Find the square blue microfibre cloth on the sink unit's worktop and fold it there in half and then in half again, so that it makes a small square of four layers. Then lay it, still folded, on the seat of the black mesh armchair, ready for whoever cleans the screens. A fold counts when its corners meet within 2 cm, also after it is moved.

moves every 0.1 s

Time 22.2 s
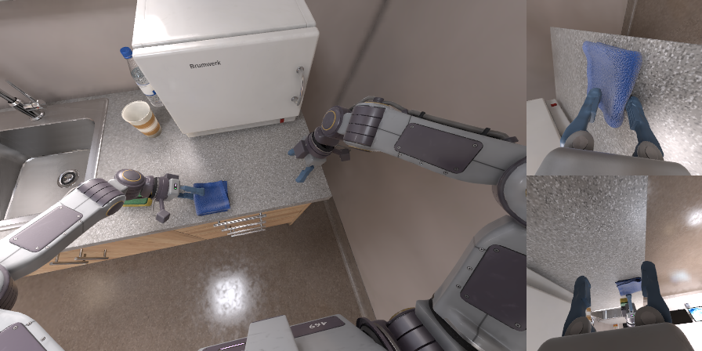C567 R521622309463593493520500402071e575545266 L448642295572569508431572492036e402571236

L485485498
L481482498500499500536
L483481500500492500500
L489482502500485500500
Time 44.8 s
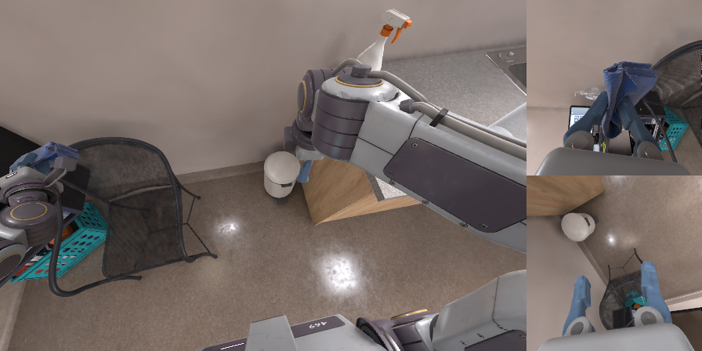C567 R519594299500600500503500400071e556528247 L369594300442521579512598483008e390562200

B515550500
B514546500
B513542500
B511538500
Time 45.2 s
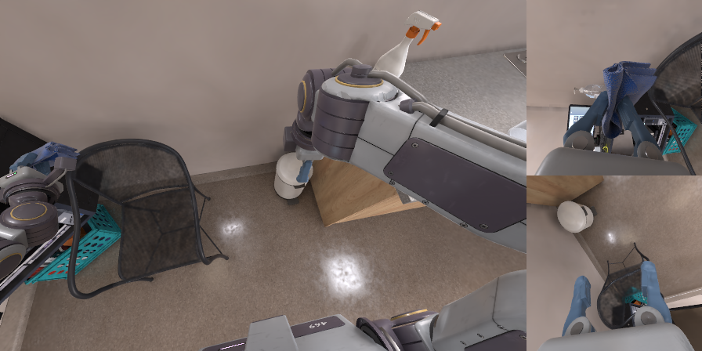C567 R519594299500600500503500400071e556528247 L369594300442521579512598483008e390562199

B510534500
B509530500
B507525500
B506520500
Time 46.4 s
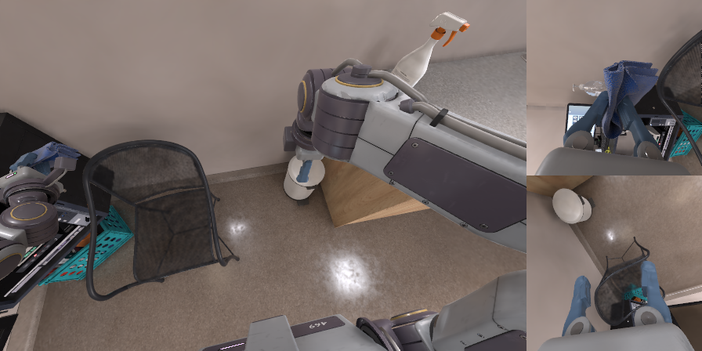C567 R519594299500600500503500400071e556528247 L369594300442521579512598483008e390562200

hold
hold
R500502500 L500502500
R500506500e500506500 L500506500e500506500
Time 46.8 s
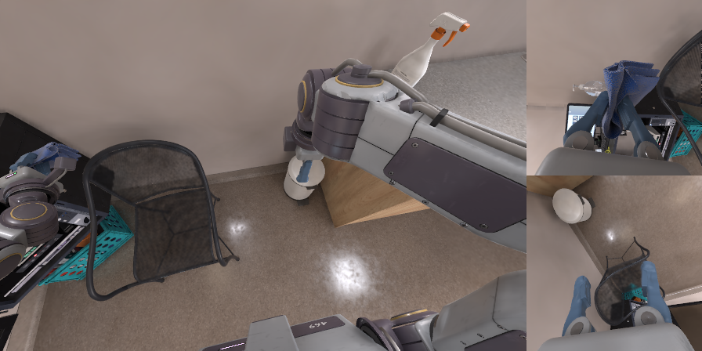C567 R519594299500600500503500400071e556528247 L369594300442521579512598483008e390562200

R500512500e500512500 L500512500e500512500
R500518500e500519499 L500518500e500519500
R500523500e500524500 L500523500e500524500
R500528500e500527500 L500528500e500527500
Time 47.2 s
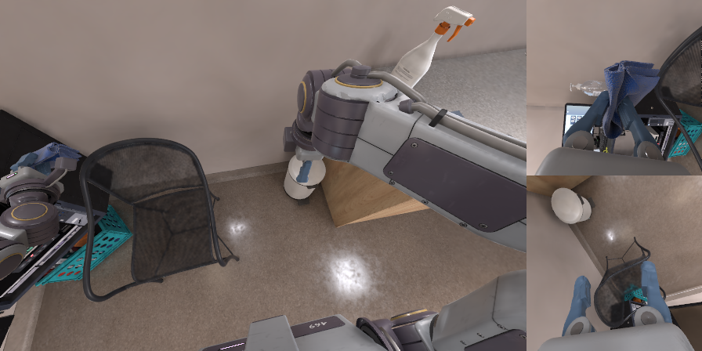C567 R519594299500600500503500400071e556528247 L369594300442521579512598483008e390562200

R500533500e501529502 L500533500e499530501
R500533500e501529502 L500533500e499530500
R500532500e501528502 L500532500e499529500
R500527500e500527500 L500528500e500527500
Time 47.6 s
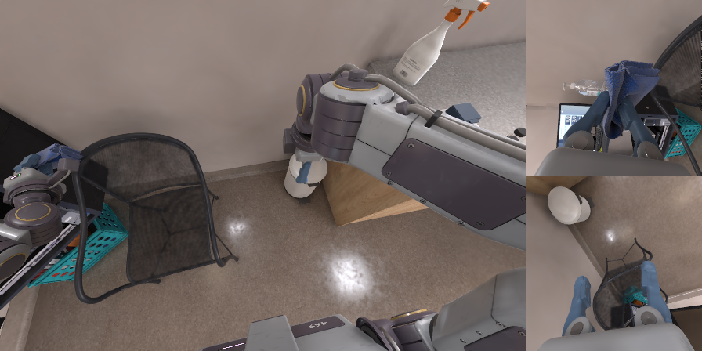C567 R519595299500600500503500400071e556529248 L369595300442521579512598483008e390562200

R500526500e500527500 L500527500e500527500
R500527500e500527500 L500527500e500527500
R500527500e500527500 L500526500e500527500
R500526500e500527499 L500526500e500527499
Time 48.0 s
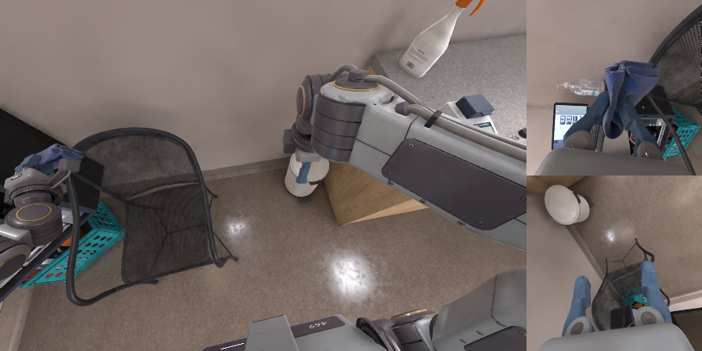C567 R519596299500600500503500400071e556529248 L369596300442521579512598483008e390562200

R500526500e500527499 L500527500e500527499
R500526500e500527499 L500527500e500527500
R500528500e500528500 L500528500e500528500
R500528500e500528500 L500527500e500528500
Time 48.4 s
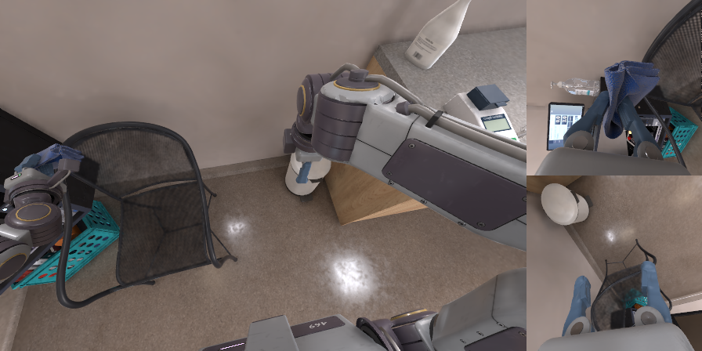C567 R519595299500600500503500400071e556529248 L369596300442521579512598483008e390562200

R500528500e500528500 L500528500e500528500
R500527500e500528500 L500527500e500528499
R500527500e500528500 L500527500e500528500
R500528500e500528500 L500528500e500528500
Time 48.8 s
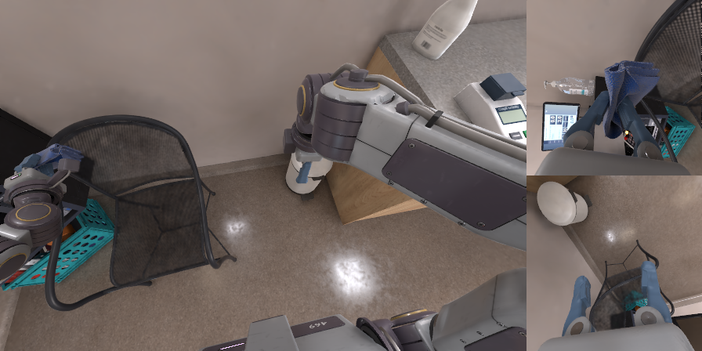C567 R519595299500600500503500400071e556529248 L369595300442521579512598483008e390562200

R500528500e500528500 L500528500e500528500
R500528500e500528500 L500528500e500528500
R500528500e500528500 L500528500e500528500
R500528500e500528500 L500528500e500528500
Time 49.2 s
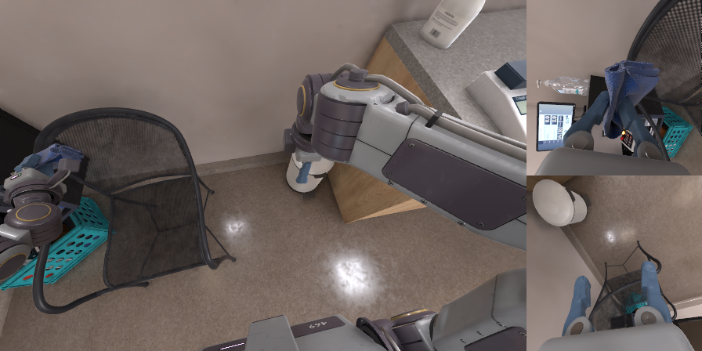C567 R519595299500600500503500400071e556529248 L369595300442521579512598483008e390562200

R500527500e500528500 L500527500e500528499
R500528500e500528500 L500528500e500528500
R500527500e500528500 L500527500e500528499
R500527500e500528499 L500526500e500528499
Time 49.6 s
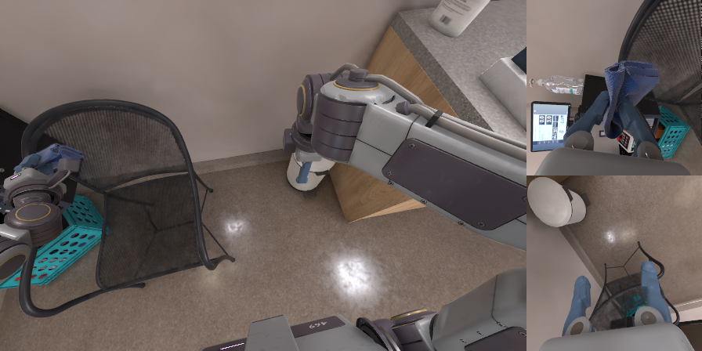C567 R519595299500600500503500400071e556529248 L369595300442521579512598483008e390562200

R500523500e499527498 L500523500e500527499
R500518500e499523497 L500518500e501523499
R500513500e499516498 L500513500e501516499
hold
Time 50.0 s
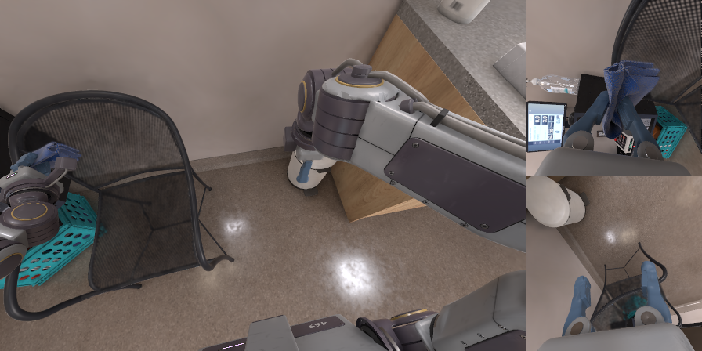C567 R519593299500600500503500400071e556528247 L369594300442521579512598483008e390562200

hold
hold
hold
L499515499500501500500
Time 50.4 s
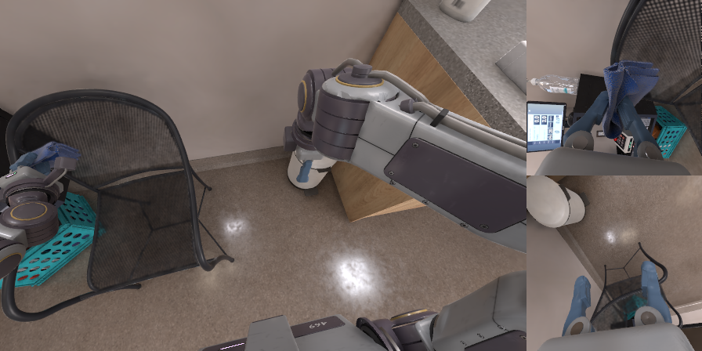C567 R519594299500600500503500400071e556528247 L370594300442521579512598483008e390562200

L497530498500502499500
L496549497499504499500
L496560496499505499500
L495568495499506500500
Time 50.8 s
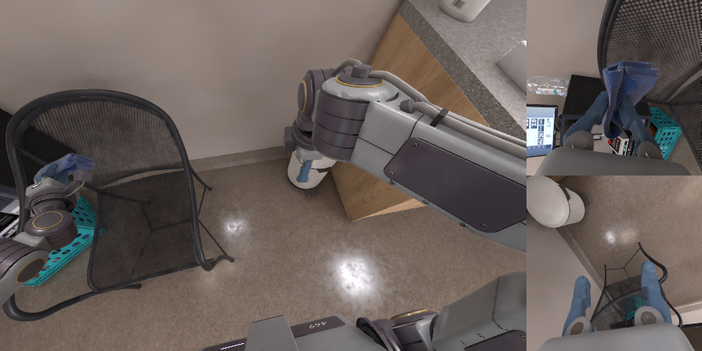C567 R519594299500600500503500400071e556528247 L369606300445522580512598482008e388566200

L494572494499506500500
L494573494499506499500
L494573494499506499500
L495573495499506499500
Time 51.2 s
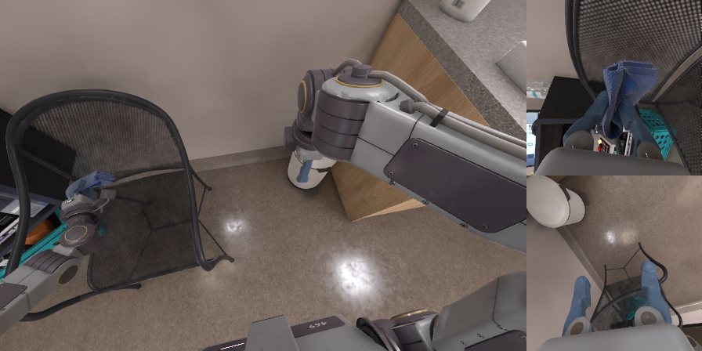C567 R519594299500600500503500400071e556528247 L366629298450523583511597480008e388573208

L495574495499506499500
L496574496499506499500
L496574497499506499500
L496574499499506499500
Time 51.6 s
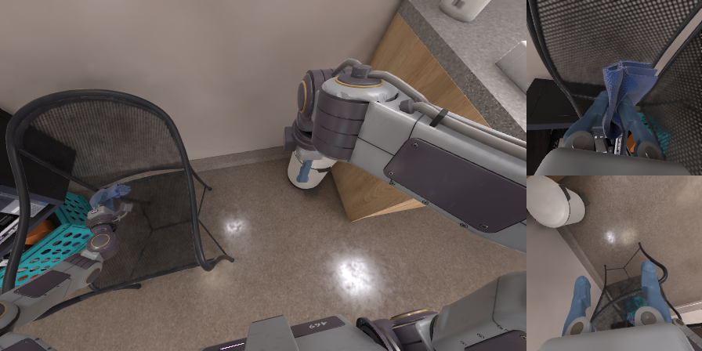C567 R519594299500600500503500400071e556528247 L364655297456524586510597478008e390586221

L497573501499506499500
L497569505499505498500
L498563507499505498500
L499555506498503498500
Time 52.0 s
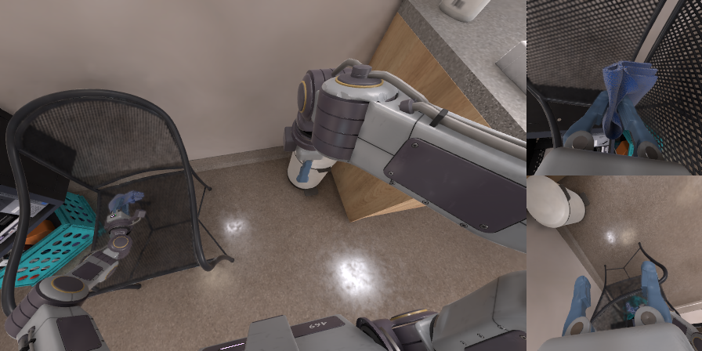C567 R519594299500600500503500400071e556528247 L363677299462525589510597477008e397607228

L501547500497501498500
L505540490496500498500
L508534481495499498500
L511528473493499497500
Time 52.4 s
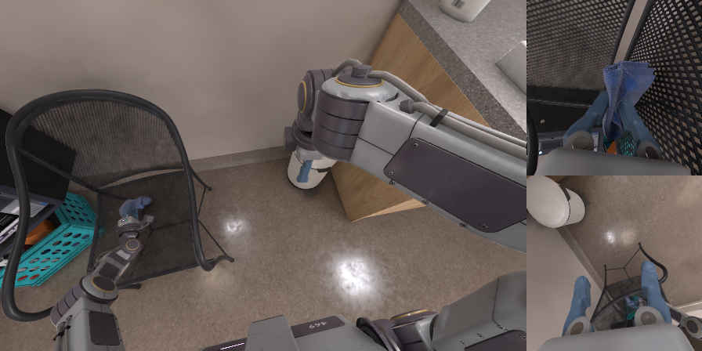C567 R519594299500600500503500400071e556528247 L364690296463530588512596473008e403620227

L513525469490500496500
L512522470487500495500
L511521474485500494500
L509519478484500493500
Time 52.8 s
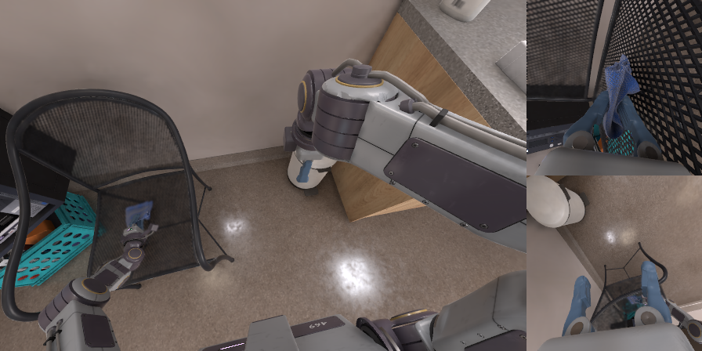C567 R519594299500600500503500400071e556528247 L368697286465543583517590460008e401617226

L507515483485500493500
L505510489489500495500
hold
hold
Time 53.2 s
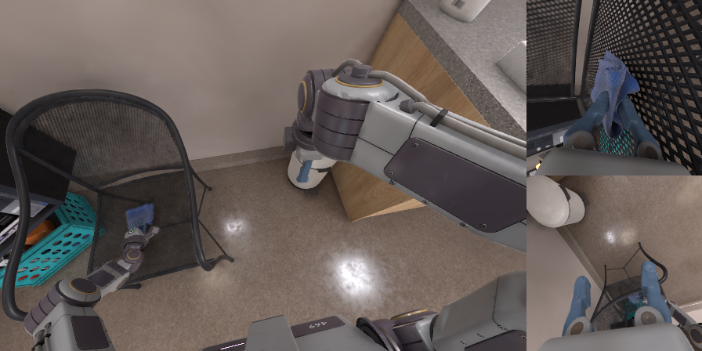C567 R519594299500600500503500400071e556528247 L370700283467554578521584451007e399613226

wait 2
L500499499500500500511
L500497498500500500523
L501496497
L502495495499500500525
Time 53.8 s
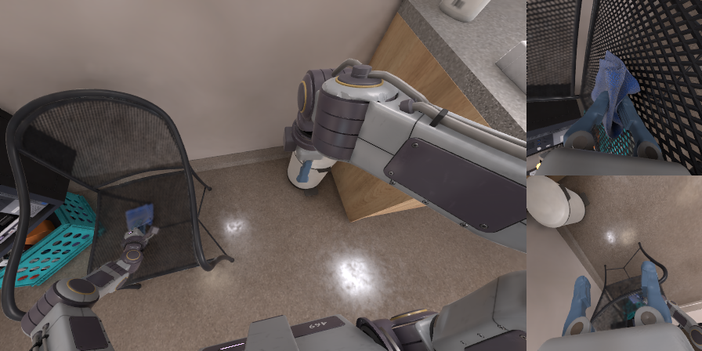C567 R519594299500600500503500400071e556528247 L370700282467554577521584450007e398612226

L505495490
L507495483
L510492475
L512487470499501499540
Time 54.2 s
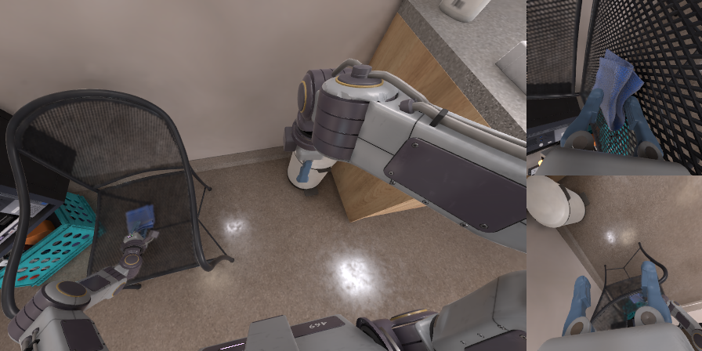C567 R519594299500600500503500400071e556528247 L372698278467555577521584450033e396609225

L511477470494500497539
L509466475489500495500
L506456485485500493500
L504452494483501492500
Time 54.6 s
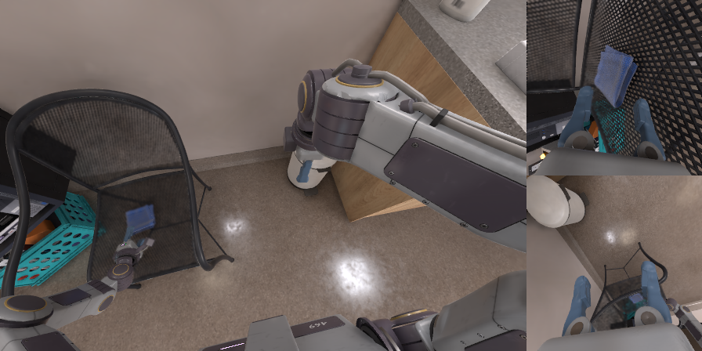C567 R519594299500600500503500400071e556528247 L375690269468561573523579444058e390595220

L503451502482501491500
L500453506482500492500
L497460507484500494500
L495469505488499496500
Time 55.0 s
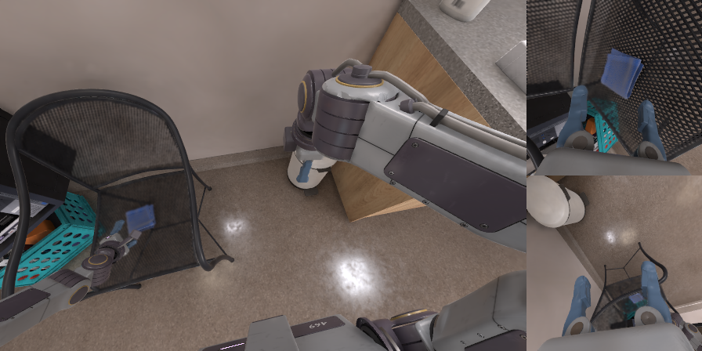C567 R519594299500600500503500400071e556528247 L376674270476578558530563428072e390574216

L496481503
L498491501496499499500
hold
hold
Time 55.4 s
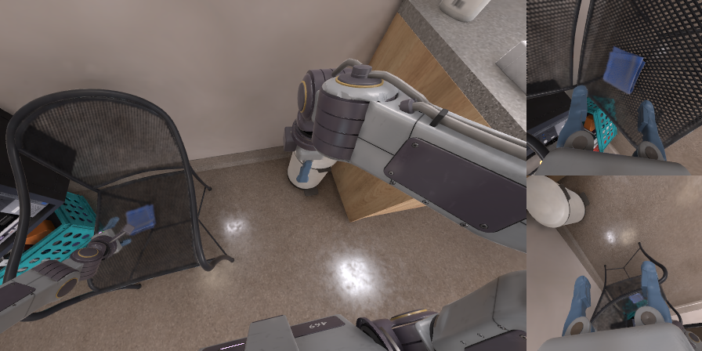C567 R519594299500600500503500400071e556528247 L375669271477582553532558425072e391568217

hold
hold
hold
hold
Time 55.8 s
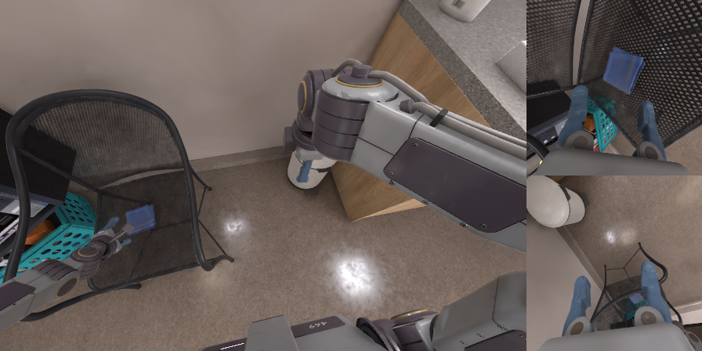C567 R519594299500600500503500400071e556528247 L375669271477582553532557425072e391568217

hold
hold
hold
hold
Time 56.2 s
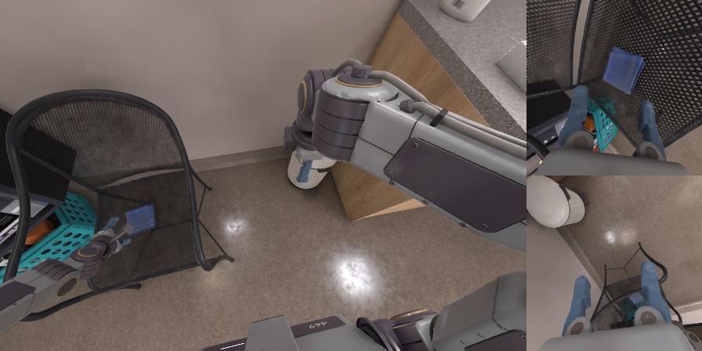C567 R519594299500600500503500400071e556528247 L375669271477582553532557425072e391568217

done
